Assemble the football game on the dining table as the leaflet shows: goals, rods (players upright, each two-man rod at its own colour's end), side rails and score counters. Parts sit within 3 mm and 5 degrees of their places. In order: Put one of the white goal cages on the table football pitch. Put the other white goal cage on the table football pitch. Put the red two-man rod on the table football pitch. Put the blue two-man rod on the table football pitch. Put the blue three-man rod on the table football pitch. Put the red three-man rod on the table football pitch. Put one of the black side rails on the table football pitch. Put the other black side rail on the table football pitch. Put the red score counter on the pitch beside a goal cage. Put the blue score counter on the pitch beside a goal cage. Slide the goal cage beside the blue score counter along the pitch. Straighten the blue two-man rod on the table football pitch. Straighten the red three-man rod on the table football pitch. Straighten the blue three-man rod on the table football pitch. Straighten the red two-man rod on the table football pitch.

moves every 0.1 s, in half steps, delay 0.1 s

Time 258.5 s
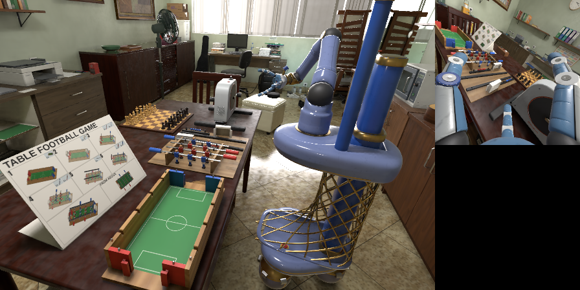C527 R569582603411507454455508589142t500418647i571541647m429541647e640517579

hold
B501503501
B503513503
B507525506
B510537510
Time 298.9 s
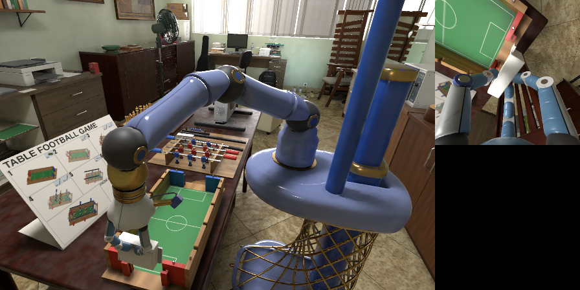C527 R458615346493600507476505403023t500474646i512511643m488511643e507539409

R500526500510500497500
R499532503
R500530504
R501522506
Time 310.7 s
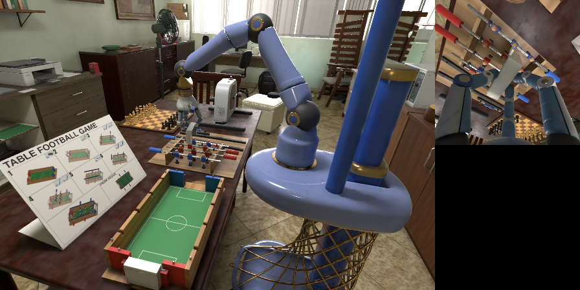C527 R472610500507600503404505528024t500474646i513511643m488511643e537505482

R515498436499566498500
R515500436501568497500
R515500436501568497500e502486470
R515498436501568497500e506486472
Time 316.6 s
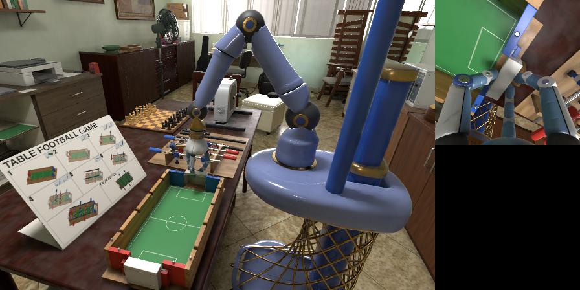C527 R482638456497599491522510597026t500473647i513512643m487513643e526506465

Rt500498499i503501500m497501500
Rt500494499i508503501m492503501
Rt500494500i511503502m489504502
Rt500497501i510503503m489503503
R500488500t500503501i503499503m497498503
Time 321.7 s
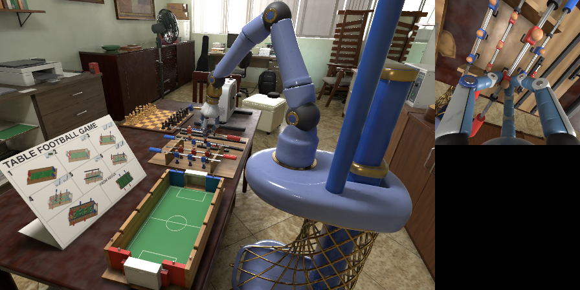C527 R489617505483599503527501596008t500483645i505507641m494507641e549496473

R484496373
R485500370
R485500370
R485498370497498499500e496496462
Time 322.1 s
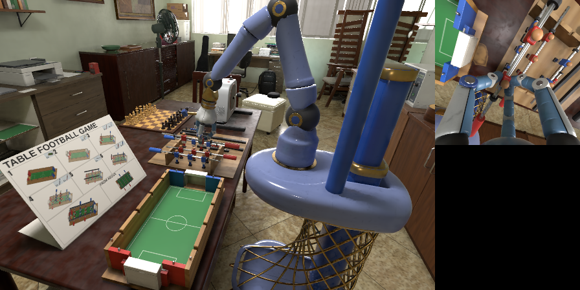C527 R485616478484599503527502596008t500483645i505507641m494507641e549493461

R483498371
R484500373498498501500
R483500371498498501500
R485500370
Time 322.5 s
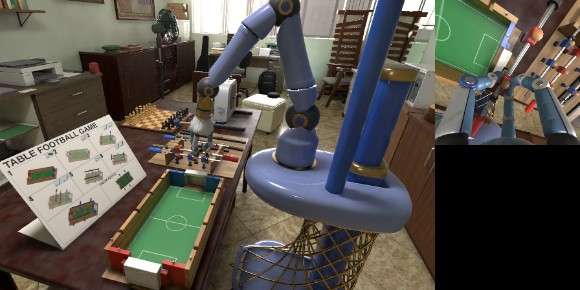C527 R482616451484599502525502597008t500483645i505507641m494507641e546493453

R485500370497498499500
R483498371
R484498373
R484498373496498502500
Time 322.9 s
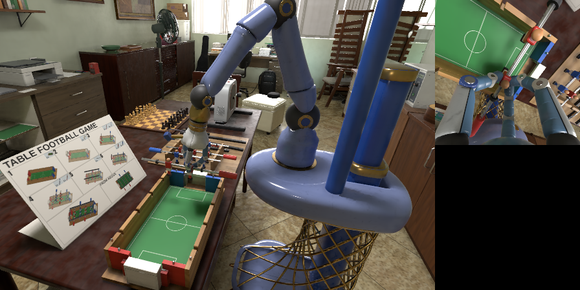C527 R479616427484599502524502597008t500483645i505507641m494507641e542495446

R486500372
R486500372e463524454
R485498370
R483498371498498501500
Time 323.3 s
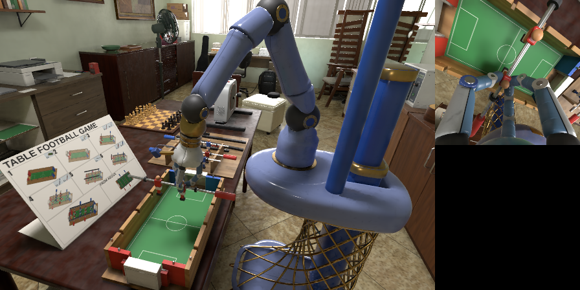C527 R476616396484599501524503597008t500483645i505507641m494507641e532501433

R486508381
R487528396e473540431
R491544426e483538432
R496548462496498502500e494528449
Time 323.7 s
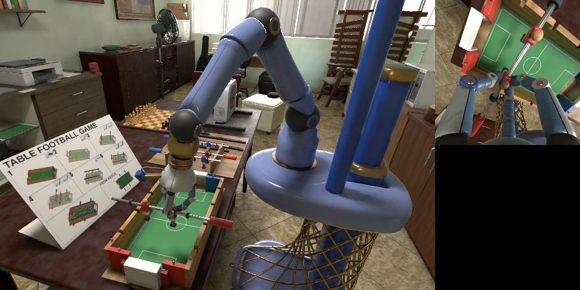C527 R473620372484599501523503597008t500483645i505507641m494507641e526509418

R499538489e500516469
R499522503e503506483
R499512503
hold
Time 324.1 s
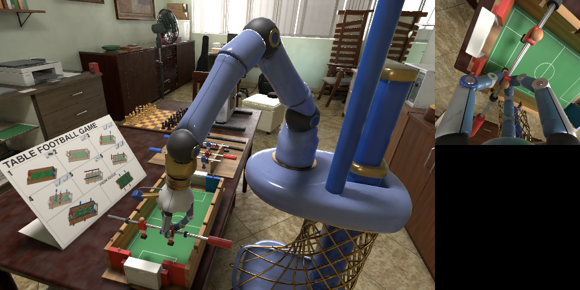C527 R473627369483599500522504597008t500483645i505507641m494507641e526512414

hold
R500500500
hold
hold
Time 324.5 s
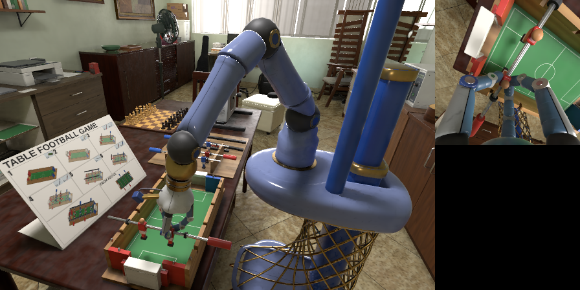C527 R473627369483599499522504597008t500483645i505507641m494507641e526512413

hold
R499518498499500498500
R498536496497498499500
R498536496497498499500e491518482
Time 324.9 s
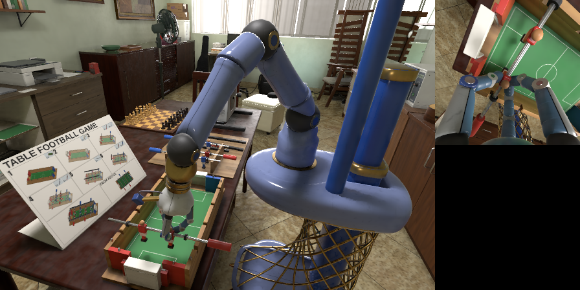C527 R472631368484599499522505597008t500483645i505507641m494507641e525514412

R500524500e500512482
R500518500
R501516502
R501516502
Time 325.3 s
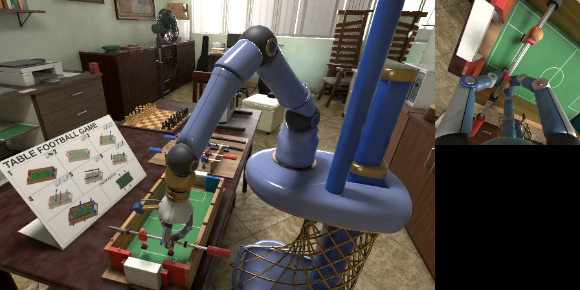C527 R472636368484599498521505598008t500483645i505507641m494507641e524516410

R501518502
R500518500
R501514502
R501508502
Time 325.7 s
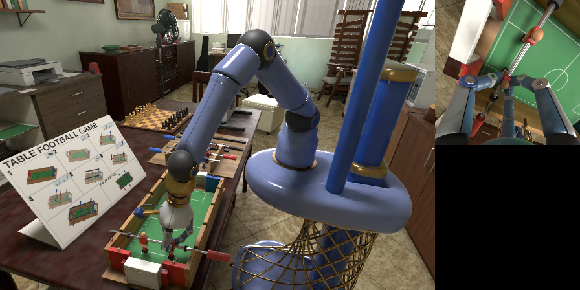C527 R472640369484599498521505598008t500483645i505507641m494507641e523518408

hold
hold
R501500502t500509496i493494495m507494495
R501496502t500499500i499500500m501500500
Ri501500500m499500500
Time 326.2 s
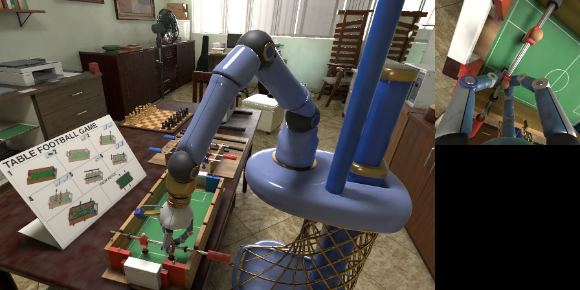C527 R472640369484599498521506598008t500482645i505507641m494507641e523518408

R500496500t500499500i501501500m499501500
Rt500499500i502501500m499501500
Rt500498499i502501500m498501500
Rt500492500i511505502m490504502
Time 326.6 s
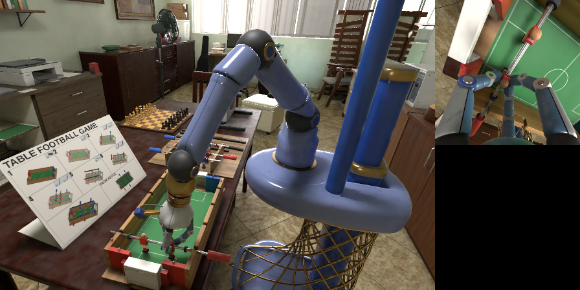C527 R473640369484599498521506598013t500479646i507508642m492508642e523518408

Ri513505503m488505503
Rt500496501i512504503m489504503
R500498500t500500501i507502503
R500478500i504501502m496501502
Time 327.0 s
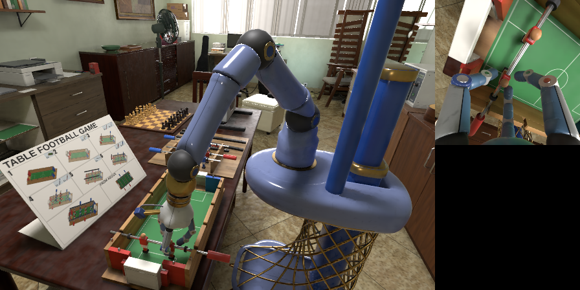C527 R473639369484599498521506598033t500472646i519513645m481513645e523518408

R501452502
R501422511
R500400522i501500500
R501418558501500502500
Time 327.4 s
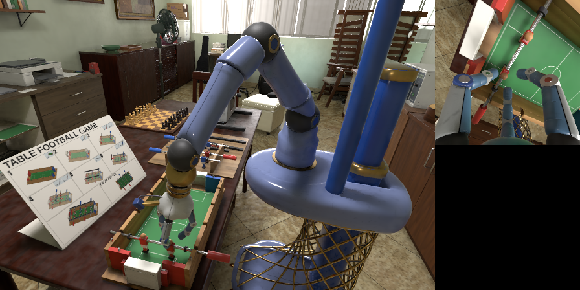C527 R472630369484599498521506598037t500473647i522514647m477514647e527512412

R503456597502502504500
R501484621503502505500
R502496627503502505500
R503500629503502505500
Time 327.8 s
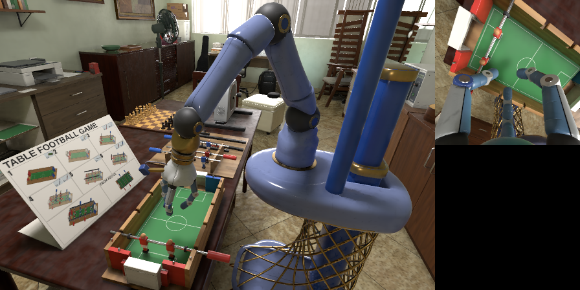C527 R473618390480598498522506597038t500473647i523514647m477514647e536500427

R503500629503502505500
R501500630503502505500
R500500628503500505500
R502500627502500504500
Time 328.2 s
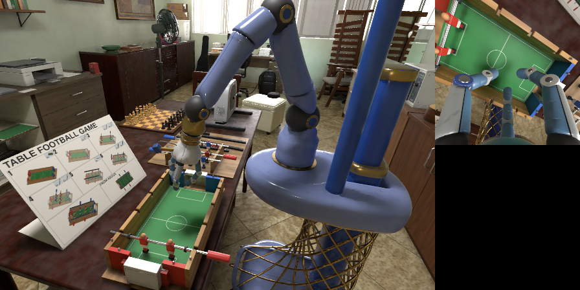C527 R473618414476597499523506597038t500473647i523514647m477514647e539497435

R502500627502502504500
R502500627503502505500
R502500627505502504500
R502500627504502503500
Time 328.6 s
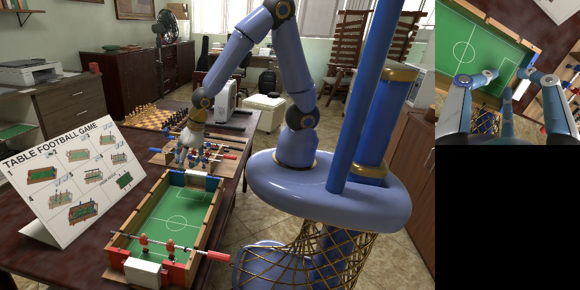C527 R473618445472596500523506597038t500473647i523514647m477514647e542495449

R501500630504502503500
R501500630504502503500e504504565
R502500627504502503500e505508567
R502500627503502501500e504512565
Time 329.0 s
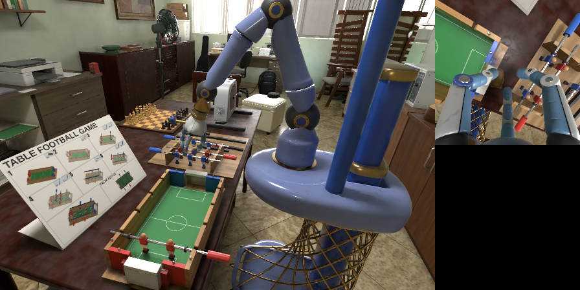C527 R473618472470595503524505597038t500473647i523514647m477514647e543496463

R502498627504502500500e504514561
R501498630505504502500
R502500627
R500500628504502503500
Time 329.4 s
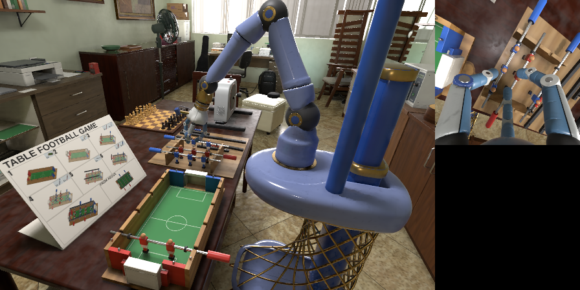C527 R474618499470595505526503597038t500473647i523514647m477514647e544499477

R502500627505502502500
R502512618
R501528607504502500500
R500542574503502501500
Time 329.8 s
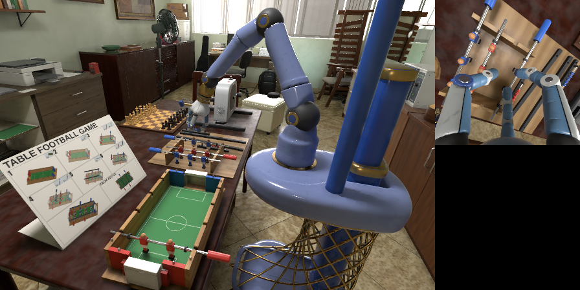C527 R474620525469595507527501596038t500473647i523514647m477514647e543506490

R500548536
R501536511
R499522503
R500510500
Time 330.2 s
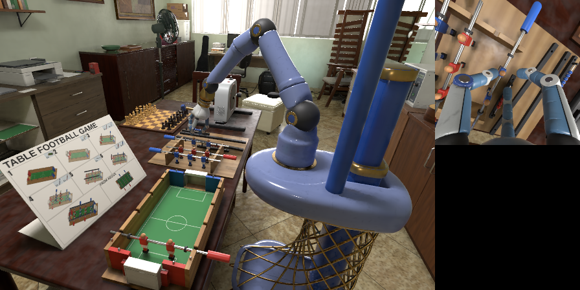C527 R474629533469595508527501596038t500473647i523514647m477514647e541512495

R499504498
R499502498
hold
R500500500
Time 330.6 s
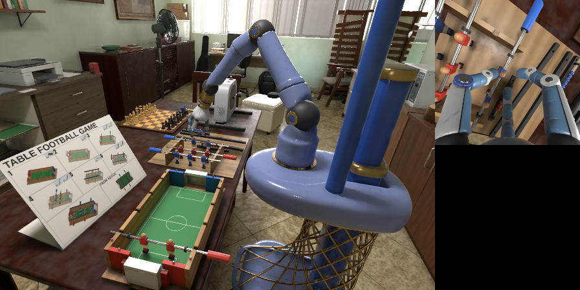C527 R474630533469595508527500596038t500473647i523514647m477514647e541512495

hold
R500500500
R500514500
R500534500498500501500
R501544502
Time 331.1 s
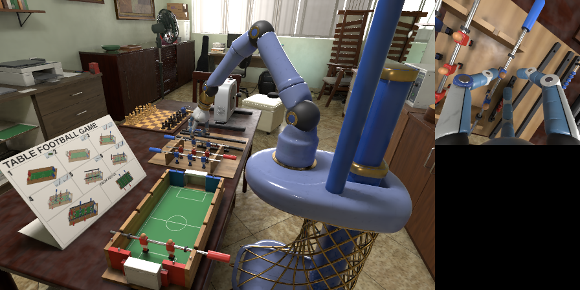C527 R474632533469595508527500596038t500473647i523514647m477514647e540512496

R503542501498500501500
R502530499
R500520500
hold
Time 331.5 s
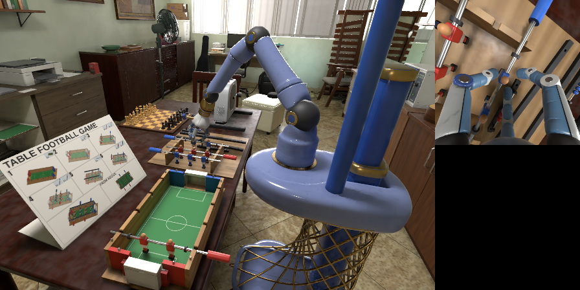C527 R474640533469595507527502596038t500473647i523514647m477514647e538517500

R500502500
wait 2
R500500500t500502500i499499500m502499500
Rt500508500i494496500m506496500
Rt500513500i490494500m510494500
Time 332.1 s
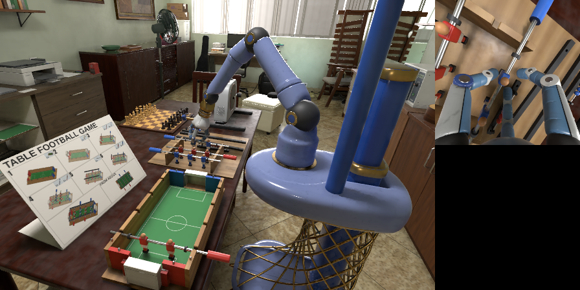C527 R474641533469595507527502596035t500474647i523513647m478513647e538518500

Rt500511500i490494500m510494500
Rt500503498i497498498m503498498
Rt500508494i491495493m509494493
R501498502t500516490i484491488m517489487
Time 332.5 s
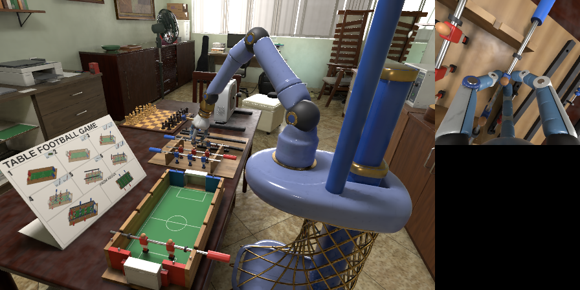C527 R474641533469595507527502596018t500481648i514508646m486509647e538518500

R500476500t500519489i483490488m517489488
R502448499t500522488i487489491m513489491
R501416497t500520490i491489494m509488494e532456470
R500392491t500516493i496490497m504490497e539446458
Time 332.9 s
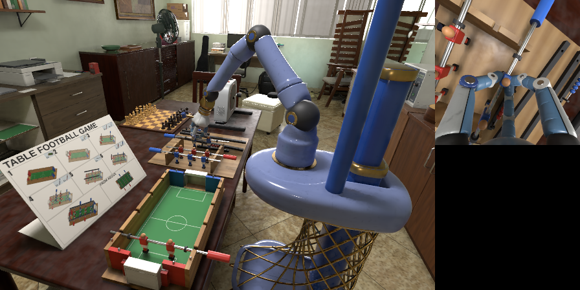C527 R474634533469595507527502596008t500483645i506507641m494508642e541512497

R498404456t500518491i494488494m506488494e531444442
R495436411500498500500t500520489i492486492m509487492
R492468380t500522488i491485491m510486491
R492490371497498499500
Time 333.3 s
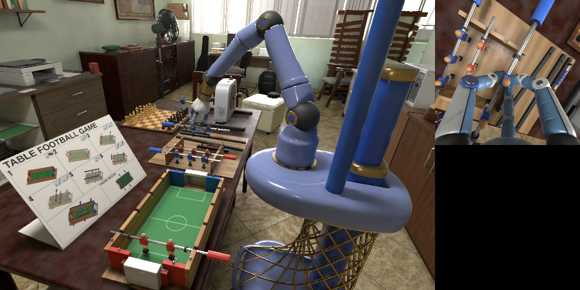C527 R473616520468594508527501596008t500483646i506507642m493507643e546501482

R491498369497496499500t500521488i491485490m509486491
R491500369497496499500
R493500369
R493500369497498499500i492484490m508486492
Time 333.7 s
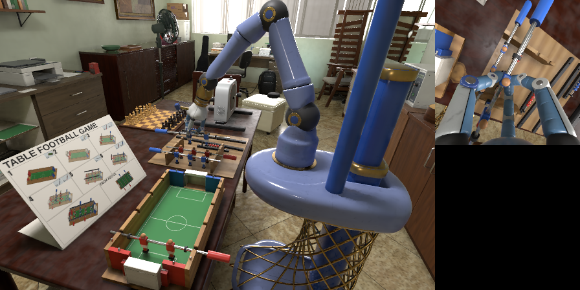C527 R472616493468595506525502597008t500482646i506507642m493507643e544496468

R493498369497496499500
R491498369m507485492
R491500369498498501500
R491502369498498501500i493484491m506485493
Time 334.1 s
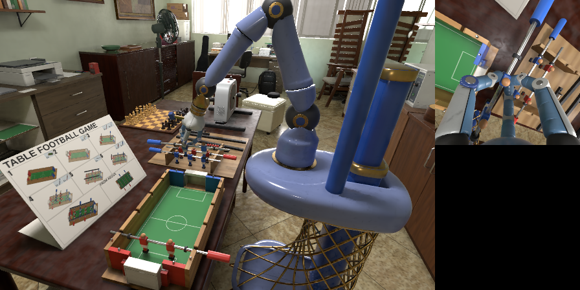C527 R470616465468595505524503597008t500482646i506506642m493507643e543494453

R494514379498496501500
R495532395
R497544432i494483491m505485494
R498548470
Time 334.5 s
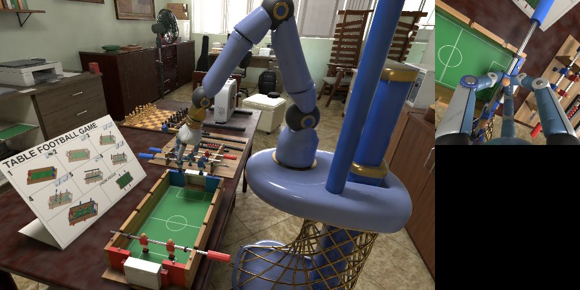C527 R469619443468595504522503598008t500482646i506506642m493506643e540496444

R501536493
R502520499t500522487i495483491m503486494
R501508502498500501500
R500504500
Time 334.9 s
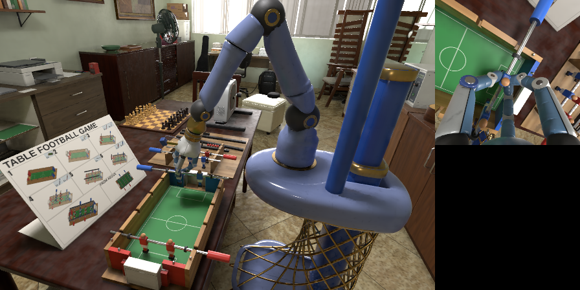C527 R469627439468595504522503598008t500482646i506506642m493506643e533499439

Rt500523487i496483492m502486495
R500500500
hold
Rm501485495
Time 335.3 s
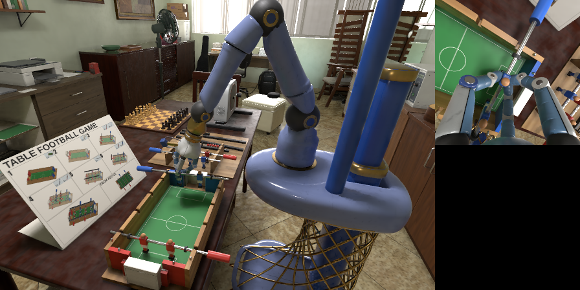C527 R469628439467595503522504598008t500482646i506506642m493506643e533499440

hold
R501512502499502503500
R501528502498504505500
R501532502497504504500
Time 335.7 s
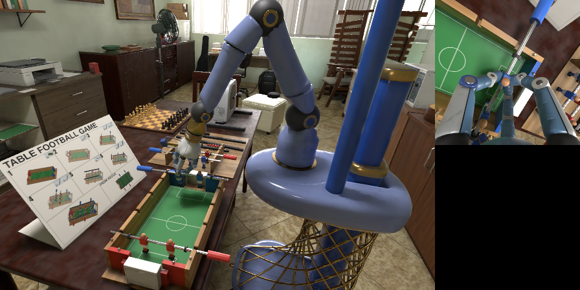C527 R469630439466594503523505597008t500482646i506506642m493506643e531501438

R500524500
R503516501
R502512499
R502514499
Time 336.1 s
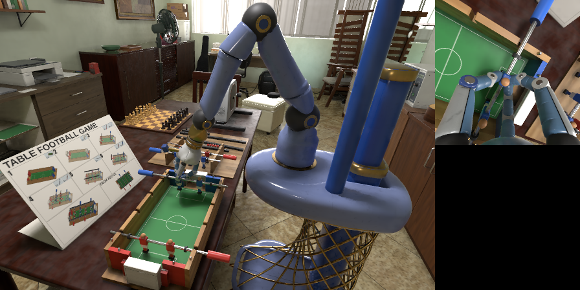C527 R469634439465594503524506597008t500482646i506506642m493506643e528503437

R500514500
R501514502
R501516502
R501516502
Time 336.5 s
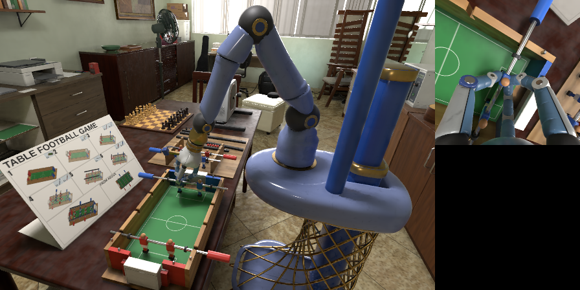C527 R469638439465594503524506597008t500481646i506505642m493506643e525505436

R501512502
R501508502
hold
hold
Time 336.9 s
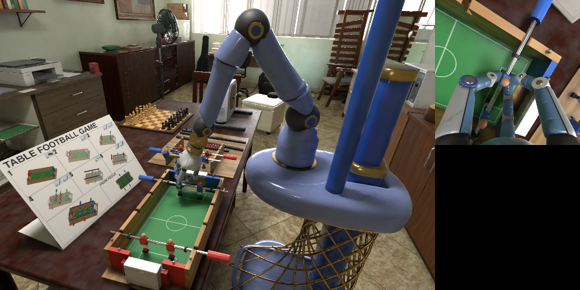C527 R469640439465594503524506597008t500481646i506505642m493505643e524506435

R501500502t500515493i496494497m503495498
R501498502t500503499i500498500m500499500
R499496503t500499500i501500500m499500500
R499496503t500499500i501500500m498500500
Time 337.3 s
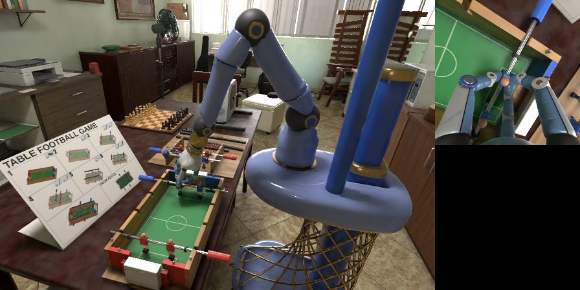C527 R469640439465594503524506597009t500480647i507506642m493506643e524506435

Rt500499499i502501500m498501500
Rt500499499i503501500m497501500
Rt500493500i510505502m490505502
Rt500492500i512506503m488506503
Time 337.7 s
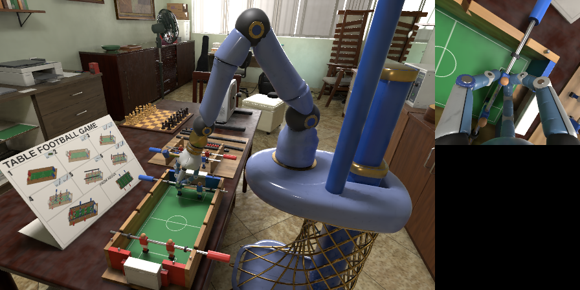C527 R469639440465594503524506597015t500477646i509507642m490507643e524506436

Rt500495500i511506503m489506502
Rt500501500i508504503m493503502
Rt500502500m496502501
R500498500t500501500
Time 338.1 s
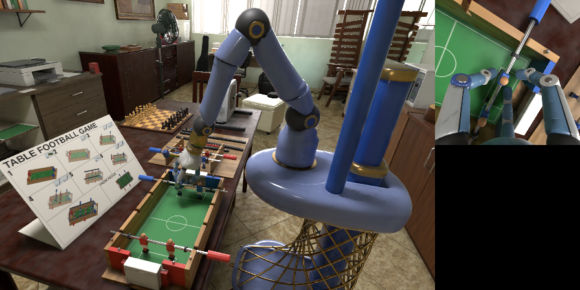C527 R469639440465594503524506597037t500472646i522513646m477513646e524506436

R500480500t500501500m499500500
R501456502
R502426508
R503402519e580450551
